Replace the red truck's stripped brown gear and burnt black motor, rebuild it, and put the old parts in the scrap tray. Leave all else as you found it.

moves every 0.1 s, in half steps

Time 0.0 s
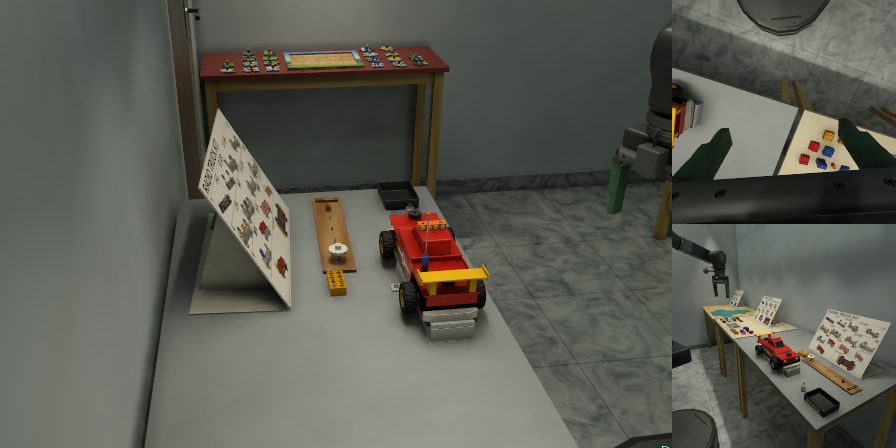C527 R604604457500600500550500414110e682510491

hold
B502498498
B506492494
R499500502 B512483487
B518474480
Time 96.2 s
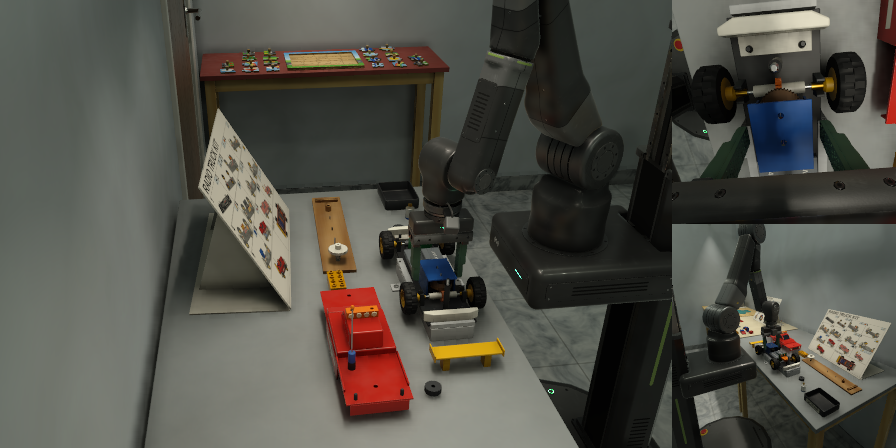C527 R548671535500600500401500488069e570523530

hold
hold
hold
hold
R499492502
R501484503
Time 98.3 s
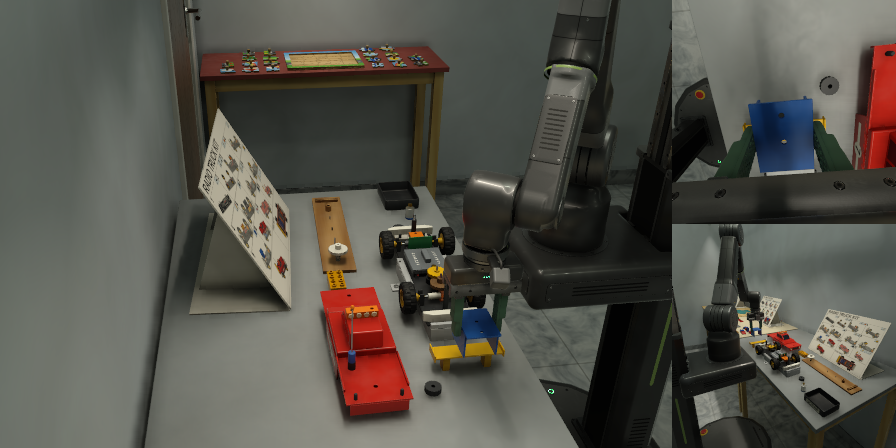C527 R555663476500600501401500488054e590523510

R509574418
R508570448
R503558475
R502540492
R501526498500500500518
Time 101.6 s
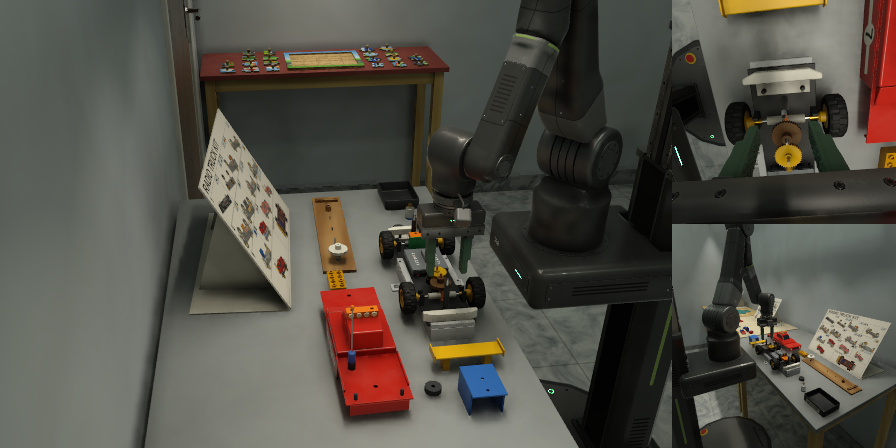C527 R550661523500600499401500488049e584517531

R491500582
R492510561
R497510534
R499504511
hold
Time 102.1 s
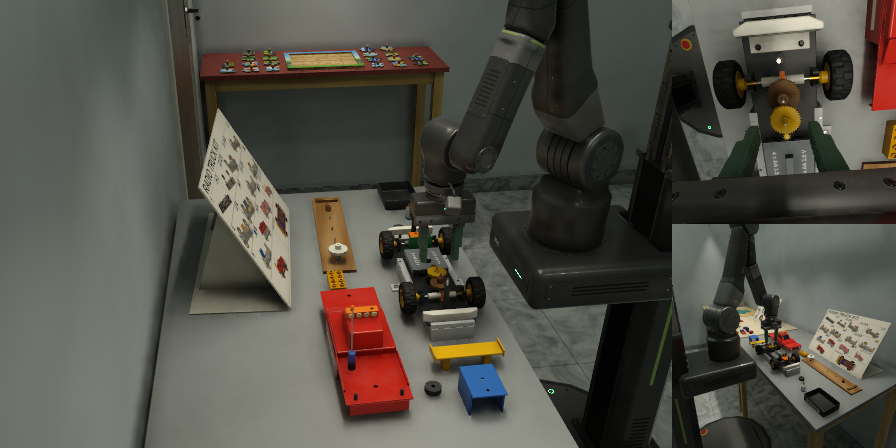C527 R548662536500600500401500488049e580516537

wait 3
R500500500
hold
R500500500
hold
hold
R500514500
R500530500
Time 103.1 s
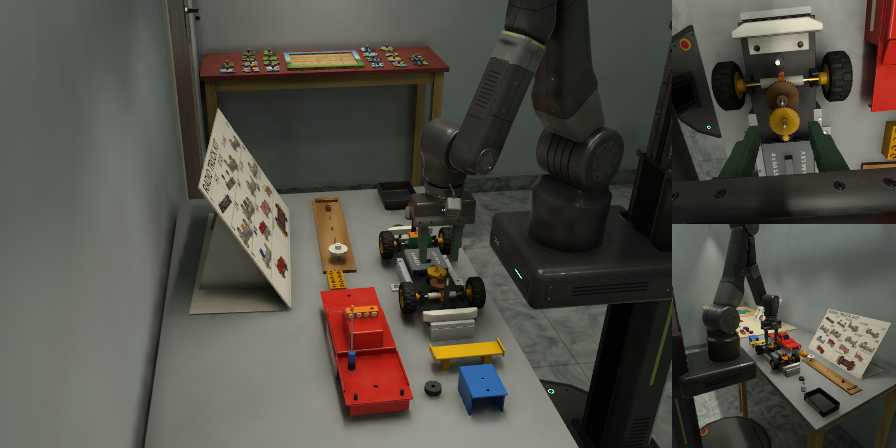C527 R548663536500600500401500488049e579517536

R500534500
R500530500
R502522501
R501516503500502500478
R501510503
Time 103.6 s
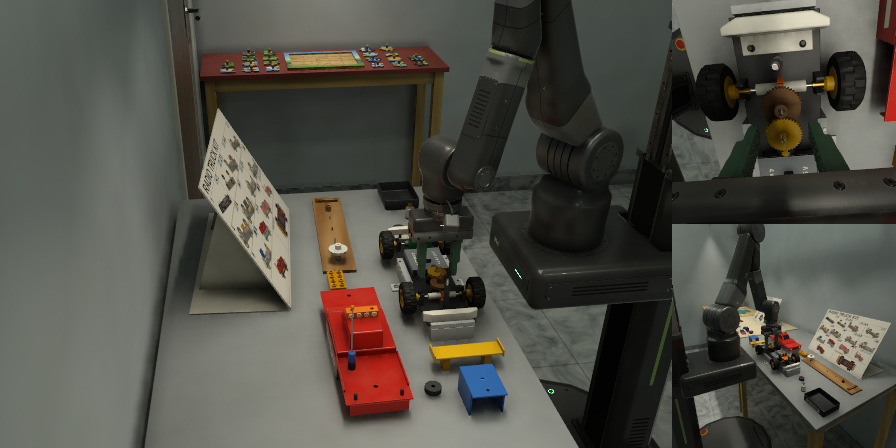C527 R548670536500600500401500488049e570522530

R500506500
hold
hold
hold
hold
R502482501
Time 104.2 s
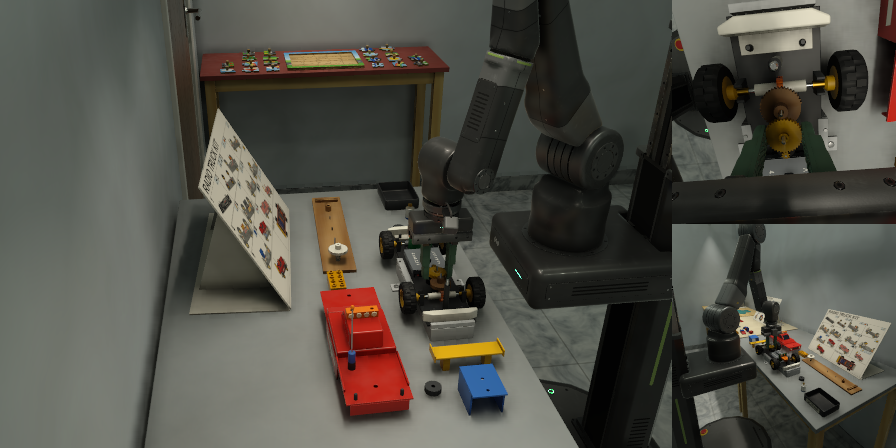C527 R548671536501600500401501489034e569523530

R502462501
R502446501
R498438499
R488424496500496500500
R473420491500494500500
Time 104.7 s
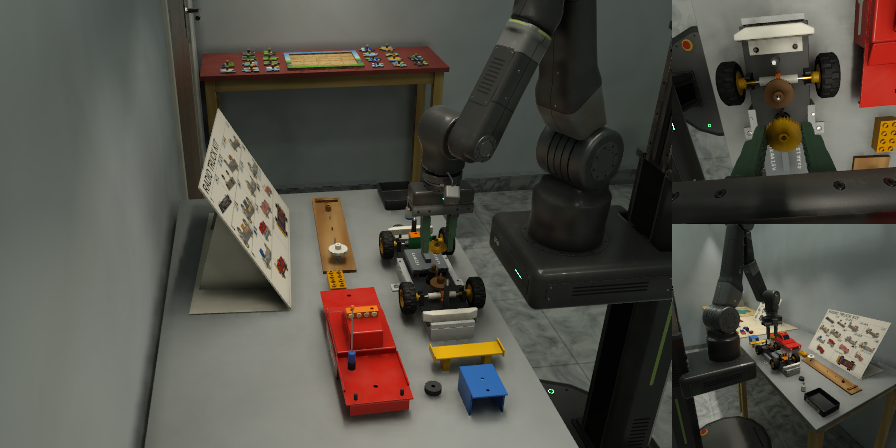C527 R547656535500600500401500488034e586514540

R441456480500486500500
R405504467500478500500
R386532460500476500500
R383534460500476500500
R387532462499474502500
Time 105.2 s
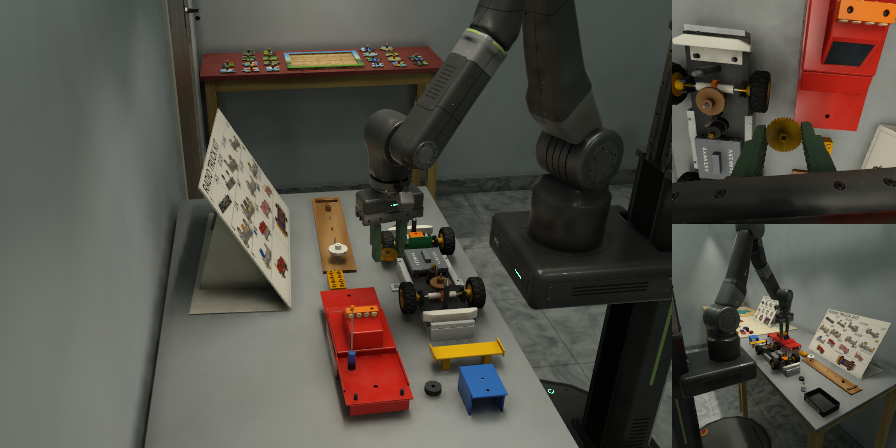C527 R523655527501600500404501471034e573519536

R387534462499474502500
R390534461499474502500
R390534461499474502500
R390534461499476502500
R395540464499478502500
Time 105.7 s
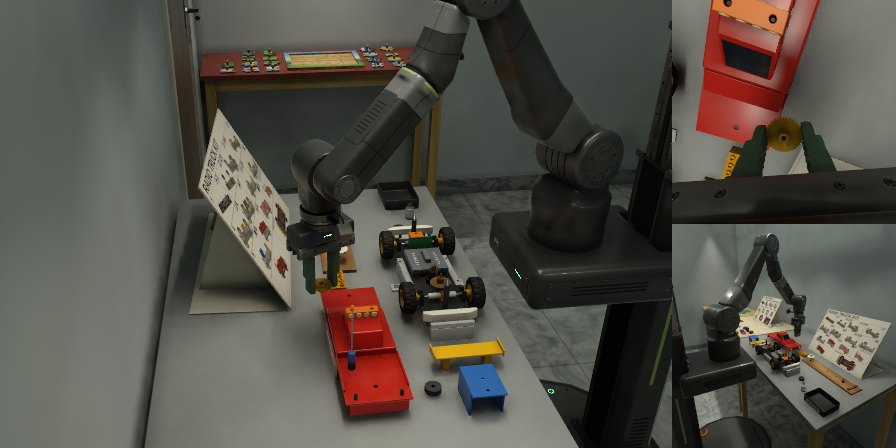C527 R490666516501600500415501447034e551535527

R422560473499482502500
R452578483499488502500
R477570493499494502500
R490552497
R498534499
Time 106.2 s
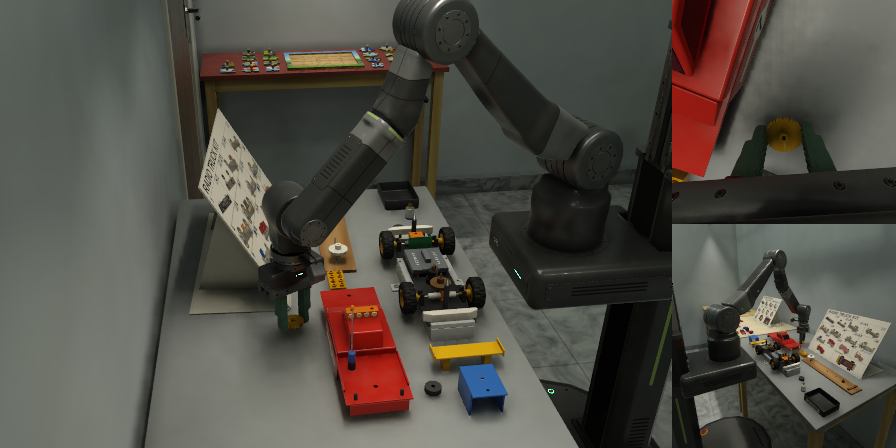C527 R480682512500600500419500441034e538550522

R502522501500500500515
R502510501
hold
R502500501
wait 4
R504498502
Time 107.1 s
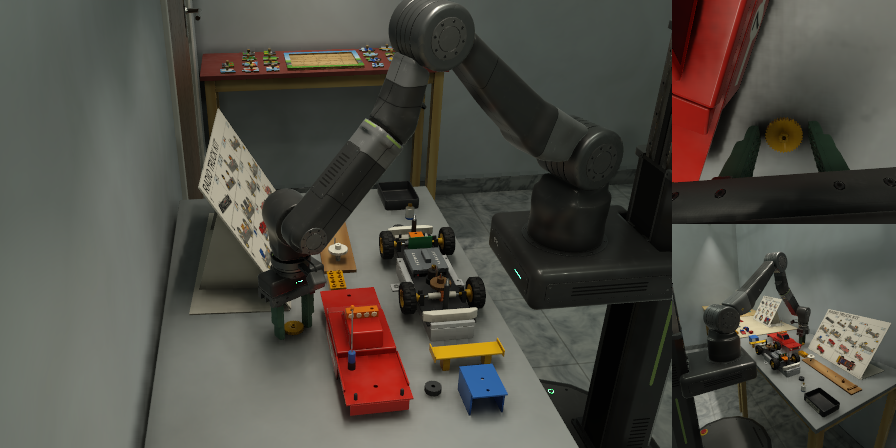C527 R480685512500600500419500441049e536552521

hold
hold
hold
R502470501
R505440503
R522418506500504500500
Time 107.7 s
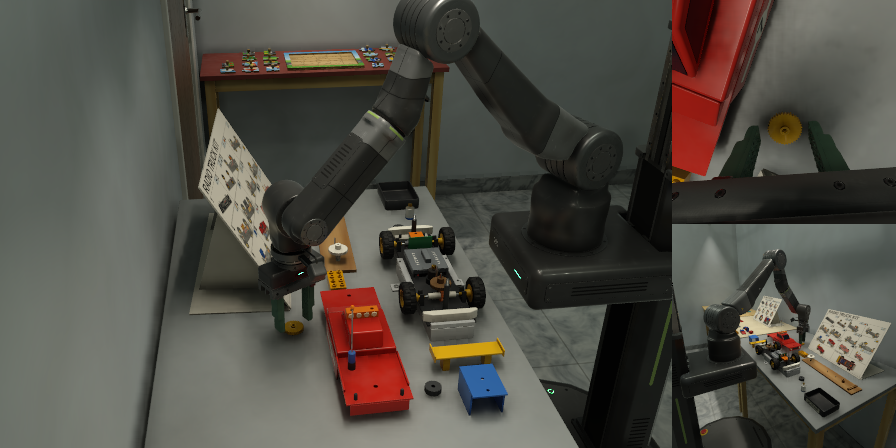C527 R481679512500600500419500441049e539548522

R543418512500510500483
R572438517500516500500
R597464525500520500500
R607480528500522500500
R609482527500524500500
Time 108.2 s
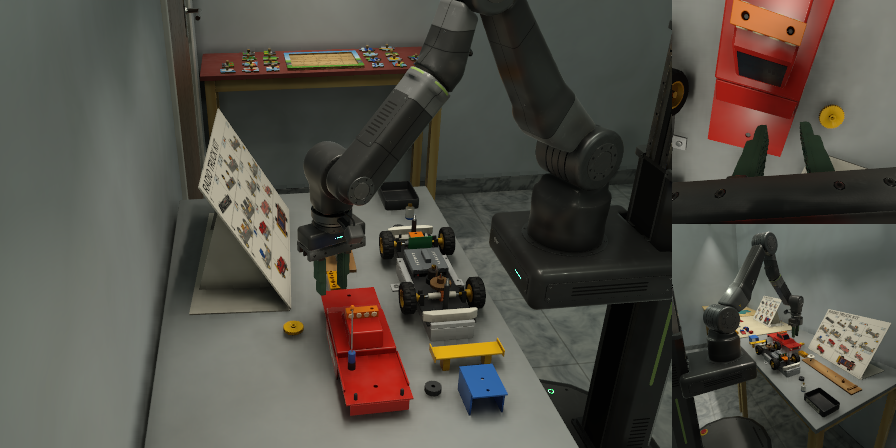C527 R498665516500600500413500451032e555532527

R609482527501524498500
R609482527501524498500
R608484529500524500500
R609484527500522500500
R609482527501522498500
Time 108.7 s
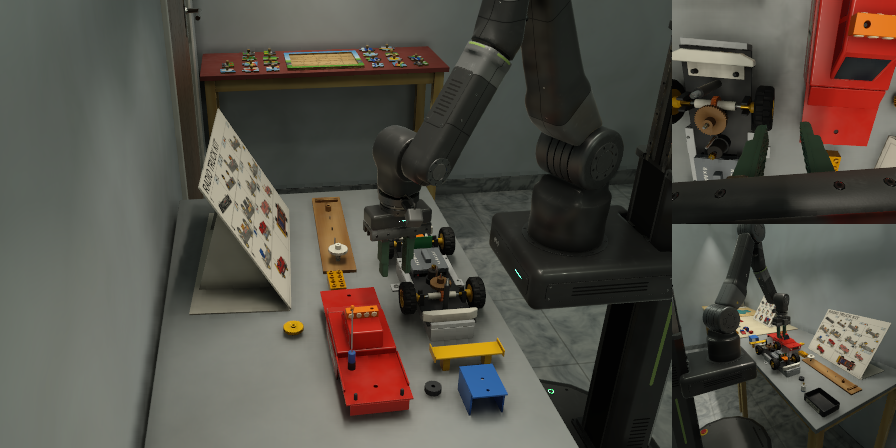C527 R529661524499600500404499474032e573521532

R605486527501522498500
R587498523500520500500
R563510517500514500500
R533510510
R512504504499502497500
